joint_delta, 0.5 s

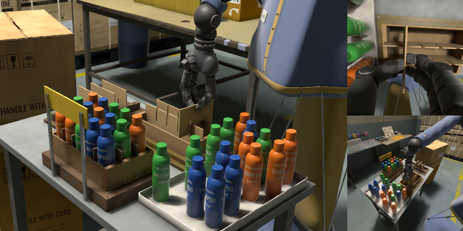R joints 122 -19 -106 93 -65 27 -96, 533 378 166, 4 -5 -100, 49 -87 6, 0, tips 0 -11 176, 15 9 177, -15 9 177. Torso joints 607. Base. Camera 917 1640 706, -22 -89 -40, -97 23 3

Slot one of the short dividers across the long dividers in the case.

R493497495495502500498500t500511495i500491496m500492496
